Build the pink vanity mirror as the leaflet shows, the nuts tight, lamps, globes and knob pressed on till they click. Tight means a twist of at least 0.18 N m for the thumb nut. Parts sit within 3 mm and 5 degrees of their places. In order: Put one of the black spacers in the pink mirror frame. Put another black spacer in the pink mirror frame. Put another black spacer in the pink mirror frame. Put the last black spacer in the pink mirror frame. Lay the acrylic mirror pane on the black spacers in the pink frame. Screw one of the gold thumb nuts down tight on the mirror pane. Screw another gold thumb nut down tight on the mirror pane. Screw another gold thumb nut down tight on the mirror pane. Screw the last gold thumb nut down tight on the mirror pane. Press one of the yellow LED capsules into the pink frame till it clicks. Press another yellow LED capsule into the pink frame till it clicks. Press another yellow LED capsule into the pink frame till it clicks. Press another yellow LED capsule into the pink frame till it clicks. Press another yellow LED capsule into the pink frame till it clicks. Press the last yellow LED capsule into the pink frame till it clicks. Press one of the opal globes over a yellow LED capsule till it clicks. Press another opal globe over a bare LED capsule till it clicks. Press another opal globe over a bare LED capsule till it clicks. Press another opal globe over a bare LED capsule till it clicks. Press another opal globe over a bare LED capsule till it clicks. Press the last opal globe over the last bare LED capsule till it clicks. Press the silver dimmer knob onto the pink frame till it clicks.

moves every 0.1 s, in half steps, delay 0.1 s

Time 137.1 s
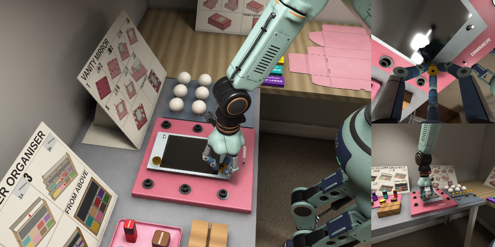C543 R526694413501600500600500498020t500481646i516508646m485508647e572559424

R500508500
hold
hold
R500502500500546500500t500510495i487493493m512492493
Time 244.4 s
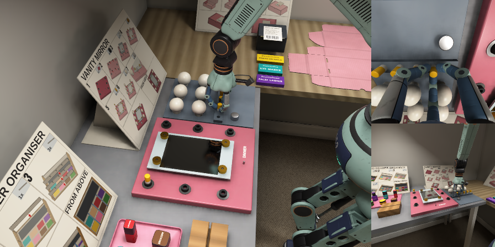C543 R529700486500600500435500424012t500486647i513508647m489507647e571565462

R492452476t500510495i487492492m512493492
R484450450
R472460422m512493493
R466476405
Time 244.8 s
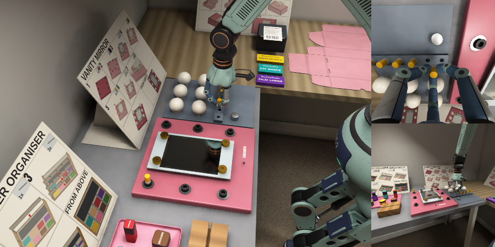C543 R527691480500600500435500424010t500487646i512507646m489506646e575560457

R464486398
R464490398498502499500
R463492395
R464496394
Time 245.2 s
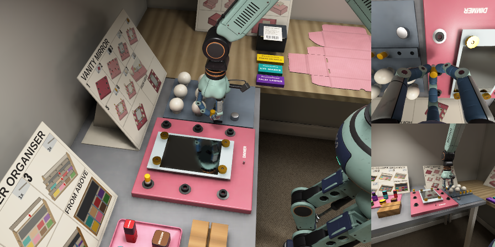C543 R520687459500600500435500424010t500487646i512507646m489506646e573558446

R465498396t500511494i486492491m513493492
R463500395t500510495i487492493m512493493
R463502395499502502500t500511494i486491492m513493492
R464504394t500510495i487492493m512493493
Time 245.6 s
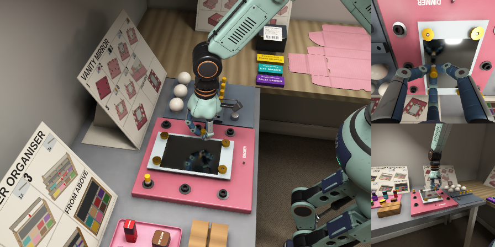C543 R512687436501600500435501424010t500487646i512507646m489506646e570560435

R464504394i486491491m513492492
R465508401
R467510408t500512494i484490490m515491491
R473514420t500510495i487492493m512493493
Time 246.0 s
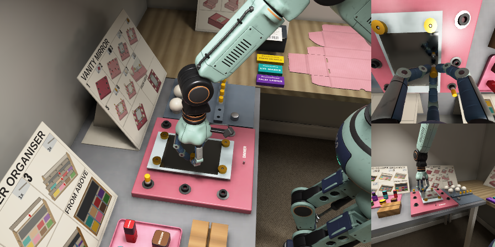C543 R504688413500600501434501425010t500487646i512507646m489506646e566566424

R480516442
R488514468t500511495i486491492m513493493
R495508485t500510495i487492492m512493493
hold
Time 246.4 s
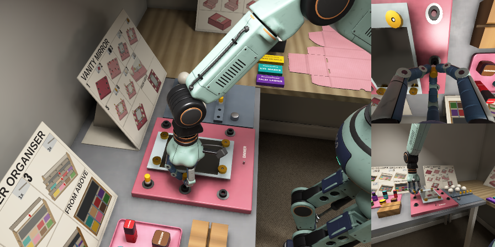C543 R499691401500600501434501425010t500487646i512507646m489506646e562572417

hold
hold
R499502502
R499506502
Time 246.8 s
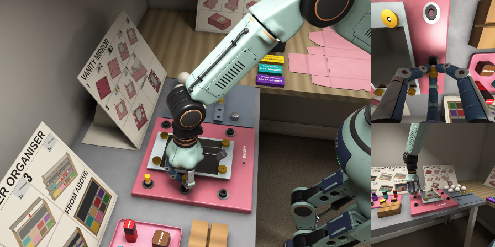C543 R499691400500600500434500425010t500487646i512507646m489506646e562572417

R501508503
R501508503
R500508500
R500508500
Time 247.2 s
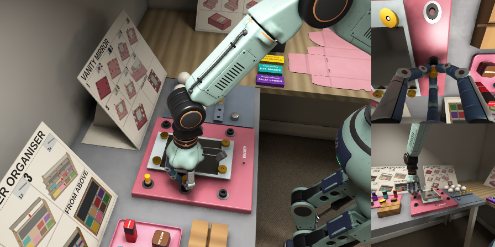C543 R499693400500600500434500425010t500487646i512507646m489506646e562572417

R500508500
R500510500
R500510500
R500508500
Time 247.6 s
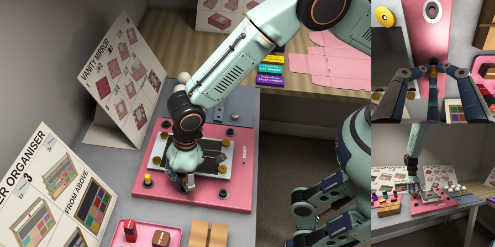C543 R499695400500600500434500425010t500487646i512507646m489506646e561574417

R500506500
hold
hold
hold
R500506500
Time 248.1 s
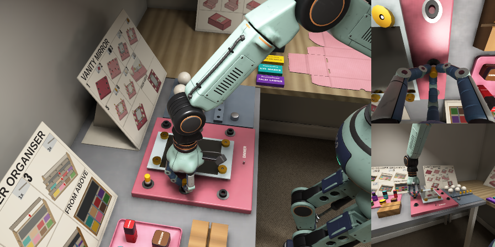C543 R499696400500600500434500425010t500487646i512507646m489506646e561574417

R500514500
R500520500
R500526500t500512494i486490491m514493492
Rt500513493i483490490m516491490
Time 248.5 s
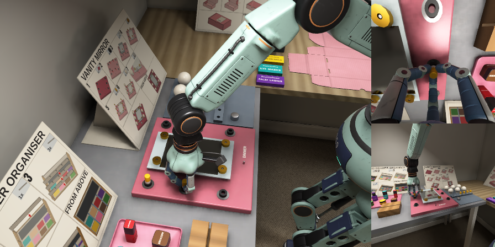C543 R499697400499600500434500425010t500487646i512507645m490506645e560575417

R502522501t500515492i482489489m518490489
hold
Rm517490489
R500520500t500511495i486492493m513492493
R500510500t500504498i495497498m505497498
R500500500t500499500i501500500m499501500
R500498500t500497500i502501500m498502500
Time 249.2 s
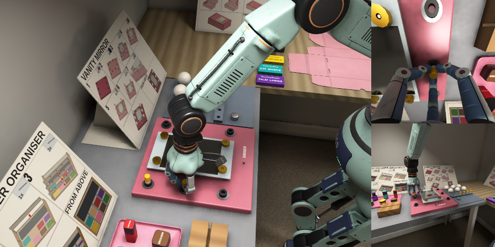C543 R499697400499600500434500425010t500487646i513507645m489506645e560575417

R500496500t500497500i503502500m497502500
R499482502
R499466502i500500499m499500500
R502444507t500499500i499500500m498501500
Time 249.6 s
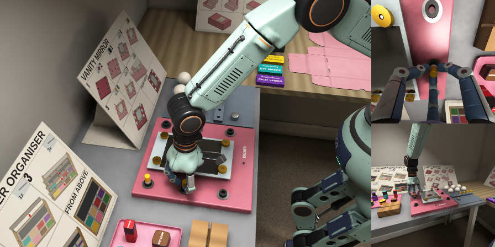C543 R499695400500600500434500425017t500484646i516509645m487508645e561574417

R508432520t500498501i500500501m498501501
R518442551
R525464579t500498500i501501501m498501501
R528482593t500498500
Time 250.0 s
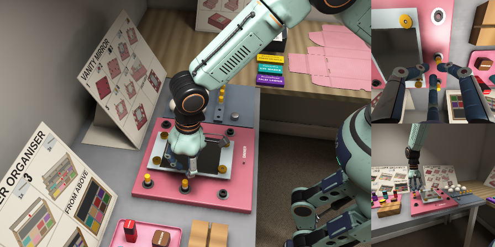C543 R501683406499600500434500425020t500482646i516509646m485509646e567565421

R531492598t500499500
R533500597
R532502596i501500500
R531506598501498498500
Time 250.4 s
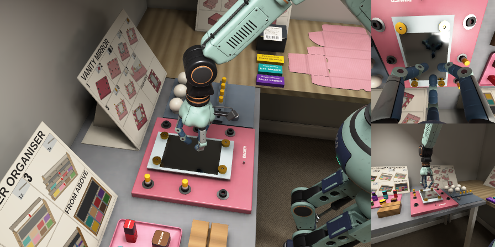C543 R508680426499600499434499425022t500481646i516510646m484509646e571559431

R532508596
R532510594
R532510594
R532512596
